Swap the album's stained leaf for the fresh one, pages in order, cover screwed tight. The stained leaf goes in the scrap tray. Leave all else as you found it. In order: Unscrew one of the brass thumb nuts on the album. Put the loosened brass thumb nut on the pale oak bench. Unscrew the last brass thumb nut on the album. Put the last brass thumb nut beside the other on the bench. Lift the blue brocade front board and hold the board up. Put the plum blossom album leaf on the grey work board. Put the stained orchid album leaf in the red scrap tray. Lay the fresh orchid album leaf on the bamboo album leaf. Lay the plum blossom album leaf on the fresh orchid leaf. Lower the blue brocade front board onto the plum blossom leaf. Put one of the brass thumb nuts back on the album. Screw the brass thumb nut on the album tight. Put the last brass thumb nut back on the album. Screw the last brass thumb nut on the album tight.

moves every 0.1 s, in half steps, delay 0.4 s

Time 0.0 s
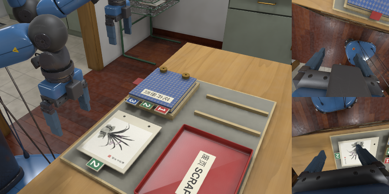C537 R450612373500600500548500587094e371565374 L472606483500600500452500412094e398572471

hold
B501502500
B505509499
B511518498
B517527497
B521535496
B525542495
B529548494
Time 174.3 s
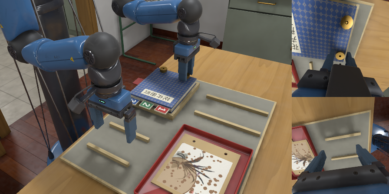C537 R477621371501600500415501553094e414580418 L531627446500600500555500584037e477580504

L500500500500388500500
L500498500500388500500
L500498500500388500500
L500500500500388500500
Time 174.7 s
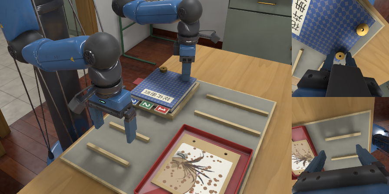C537 R477621371501600500415501553094e414580418 L531627446500600500492500600037e477580504

L500500500500388500500
L500500500500388500500
L500500500500390500500
L500500500500390500500
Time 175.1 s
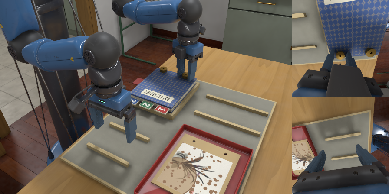C537 R477621371501600500415501553094e414580418 L531627446500600500420500559037e477580504

L500498500500388500500
L499498502500388500500
L499500502500388500500
L500500500500388500500
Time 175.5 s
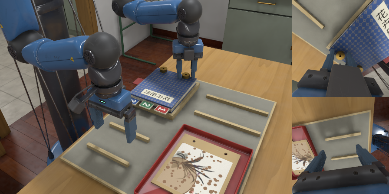C537 R477621371501600500415501553094e414580418 L531627446500600500402500480037e477580504

L500500500500388500500
L500500500498388499500
L500500500498388499500
L498498499500388500500
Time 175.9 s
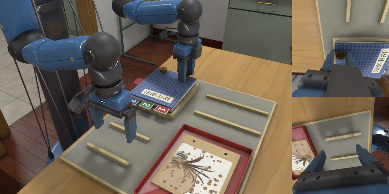C537 R477621371501600500415501553094e414580418 L531627446500600501451501413037e477580504

L498498499500390500500
L500500500500390500500
L500500500500388500500
L500500500500388500500
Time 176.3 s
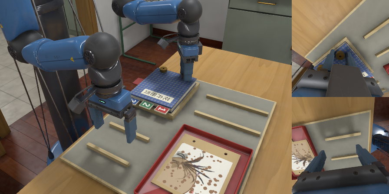C537 R477621371501600500415501553094e414580418 L531627446500600500533500405037e477580504

L500500500498388499500
L499500502498388499500
L499500502500414500482
L500498500500458500500
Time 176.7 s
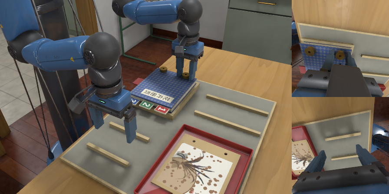C537 R477621371501600500415501553094e414580418 L531627446500600501592500461037e477580503

hold
hold
hold
L500500500
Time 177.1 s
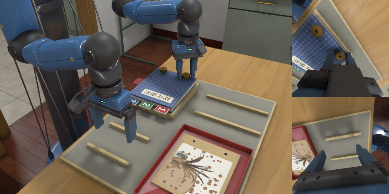C537 R477621371501600500415501553094e414580418 L531627446500600500598500521037e477580504

hold
hold
L500500500500526500493
L500500500500570500504
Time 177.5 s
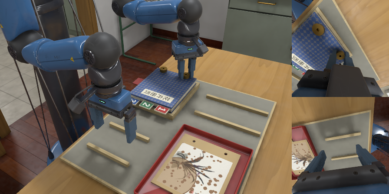C537 R477621371501600500415501553094e414580418 L531627446500600500598500521025e477580504

L500500500500600500500
L500500500500610500500
L500500500500612500500
L500500500500612500500
L500500500500612500500
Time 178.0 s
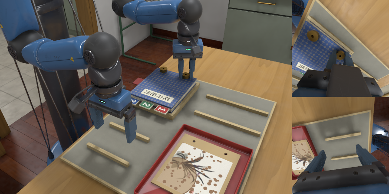C537 R477621371501600500415501553094e414580418 L531627446500600500597500476025e477580504

L500500500500612500500
L500500500500612500500
L500500500500612500500
L500500500500612500500
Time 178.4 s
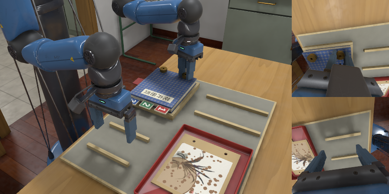C537 R477621371501600500415501553094e414580418 L531627446500600500547500411025e477580504

L500500500501612498500
L500500500501612498500
L500500500500612500500
L499500502500612500500
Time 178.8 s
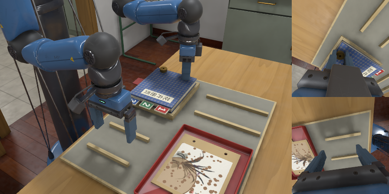C537 R477621371501600500415501553094e414580418 L531627446500600500465500406025e477580504

L499500502500610500500
L500500500500610500500
L500500500500612500500
L500500500500612500500
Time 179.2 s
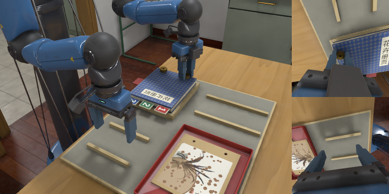C537 R477621371501600500415501553094e414580418 L531627446500600500406500465025e477580504

L500500500501612498500
L500500500501612498500
L500500500500612500500
L500500500500612500500
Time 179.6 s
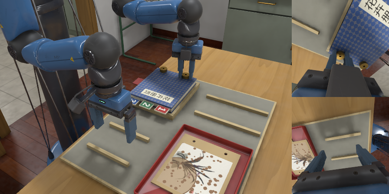C537 R477621371501600500415501553094e414580418 L531627446500600500411500546025e477580504

L500500500500612500500
L500500500500612500500
L500500500500612500500
L500500500500586500500
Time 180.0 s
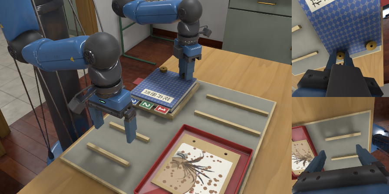C537 R477621371501600500415501553094e414580418 L531627446500600500476500597025e477580504

L500500500500542500500
hold
hold
hold
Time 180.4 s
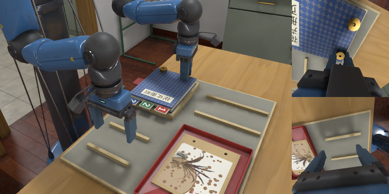C537 R477621372501600500415501553094e414580418 L531627446500600500550500586025e477580504

hold
L500502500
hold
hold
L500502500500500500512
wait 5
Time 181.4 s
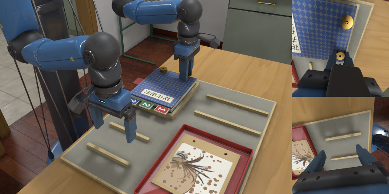C537 R477621371501600500415501553094e414580418 L531627446500600500555500584025e477580504

L500500500500474500500
L500500500500428500500
L500498500500396500500
L500498500500386500500
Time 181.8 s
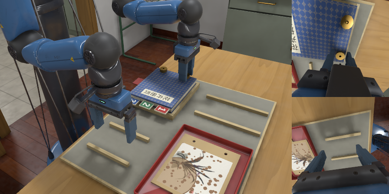C537 R477621371501600500415501553094e414580418 L531628446500600500555500584037e477580504

L500500500500384500500
L500500500500384500500
L500500500500384500500
L500500500500386500500
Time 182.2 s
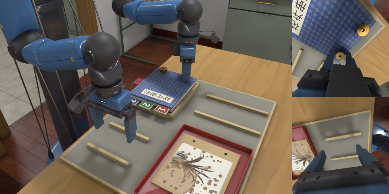C537 R477621371501600500415501553094e414580418 L531627446500600500489500599037e477580504

L500500500500386500500
L499500502500384500500
L499500502500384500500
L500498500500384500500
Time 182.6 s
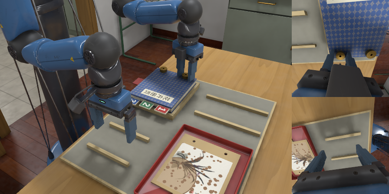C537 R477621371501600500415501553094e414580418 L531628446500600500417500556037e477580504

L500498500500386500500
L500500500500386500500
L500500500500384500500
L500500500500384500500
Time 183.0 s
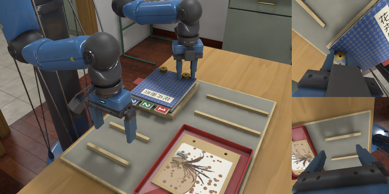C537 R477621371501600500415501553094e414580418 L531628446500600500404500472037e477580504

L500500500500386500500
L500500500500386500500
L500498500500410500463
L500498500498456499500
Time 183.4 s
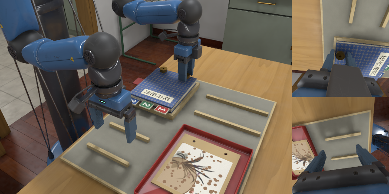C537 R477621371501600500415501553094e414580418 L531628446500600500460500408037e477580504

hold
L497500501500500500500
hold
hold
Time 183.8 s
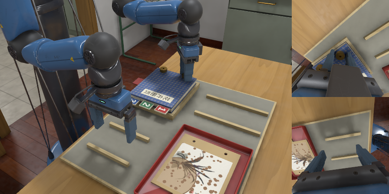C537 R477621371501600500415501553094e414580418 L531627446500600500521500402029e477580504

L498500499500524500500
L500500500500568500500
L500500500500598500500
L500500500500606500500
L500500500502606501500
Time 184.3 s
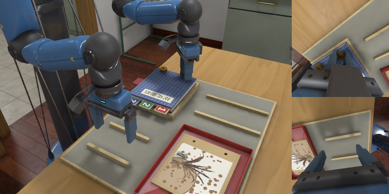C537 R477621371501600500415501553094e414580418 L531628446500600500519500402025e477580504

L499500502502606501500
L499500502500606500500
L499500502500606500500
L500500500500606500500
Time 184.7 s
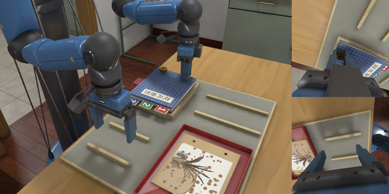C537 R477621371501600500415501553094e414580418 L531628446500600500450500413025e477580504

L500500500500606500500
L500500500501608498500
L500500500501608498500
L500500500501606498500
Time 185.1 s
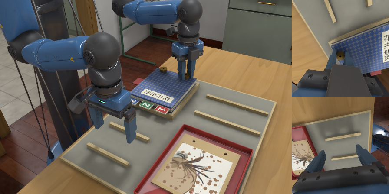C537 R477621371501600500415501553094e414580418 L531628446500600500403500476025e477580504

L500500500501606498500
L500500500501608498500
L502500501500608500500
L502500501500582500500
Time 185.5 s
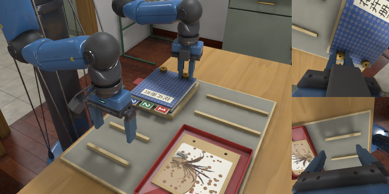C537 R477621371501600500415501553094e414580418 L531628446500600500416500554025e477580504

L500500500500540500500
hold
hold
L500500500500504500519
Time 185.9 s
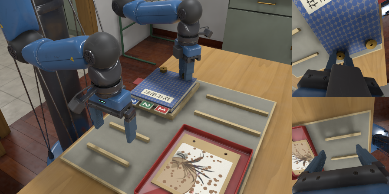C537 R477621371501600500415501553094e414580418 L531628446500600500478500597025e477580504

hold
hold
hold
hold
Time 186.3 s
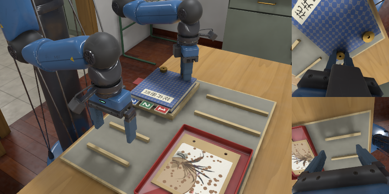C537 R477621371501600500415501553094e414580418 L531628446500600500487500599025e477580504

hold
hold
hold
L500486500
L500472504500500500540
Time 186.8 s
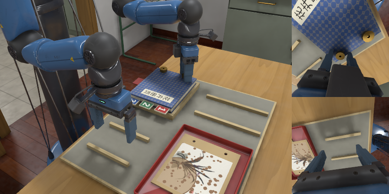C537 R477621371501600500415501553094e414580418 L531628446500600500488500599044e477580504

L504462523500500500540
L509460546500500500540
L514474567500500500540
L517490575500500500535
L514498561
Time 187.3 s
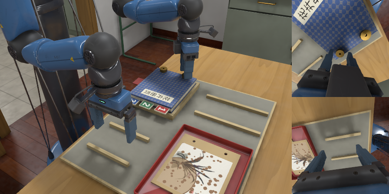C537 R477621371501600500415501553094e414580418 L532623448500600500488500599045e477580504

L509498540
L504500518
hold
hold
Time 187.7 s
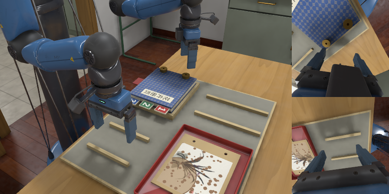C537 R477621372501600500415501553094e414580418 L535619462500600499488501599094e473580509

hold
hold
hold
hold
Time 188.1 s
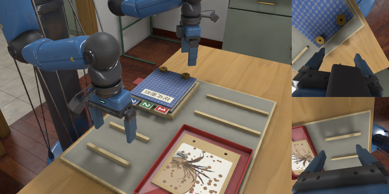C537 R477621371501600500415501553094e414580418 L535619464500600500488500599094e472580509

hold
hold
hold
hold
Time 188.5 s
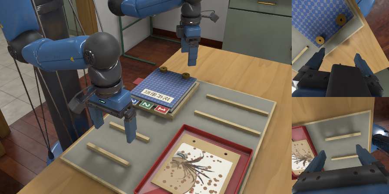C537 R477621372501600500415501553094e414580418 L535619465500600500488500599094e472580509

hold
hold
hold
hold
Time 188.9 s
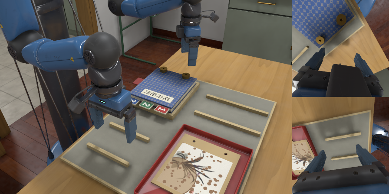C537 R477621371501600500415501553094e414580418 L535619464500600500488500599094e472580509

done
